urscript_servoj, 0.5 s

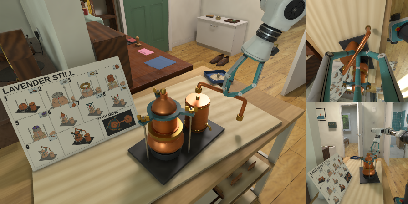R joints 138 83 -121 133 -83 74 98, 410 -229 945, 27 24 -93, -66 75 0, 8, tips 0 -14 199, 5 7 197, -5 7 197. Torso joints 264. Base. Camera 145 322 1329, 63 -51 -58, -66 -75 -7
servoj([2.4165, 1.4518, -2.1161, 2.3139, -1.4418, 1.2831, 1.7063])
rq_move(243)
set_thumb([0.000, -0.014, 0.199])
set_index([0.005, 0.007, 0.197])
set_middle([-0.005, 0.007, 0.197])
set_torso([0.264])
set_base([0.000, 0.000, 0.0000])

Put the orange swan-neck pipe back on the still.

servoj([2.4143, 1.2088, -1.9727, 2.0511, -1.1333, 1.4026, 1.2679])
rq_move(255)
set_thumb([0.000, 0.004, 0.193])
set_index([-0.007, -0.005, 0.191])
set_middle([0.007, -0.005, 0.191])
set_base([0.000, 0.000, 0.0003])
